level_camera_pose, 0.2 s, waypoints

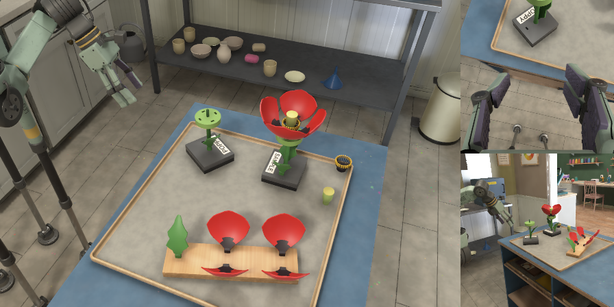R -253 608 859, 51 85 -13, -13 -7 -99, 72. Base. Camera 816, 0 70 72, 100 0 0
R437652465551585487487493401072 B500500500

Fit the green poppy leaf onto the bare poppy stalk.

R443654452549584479488482402033
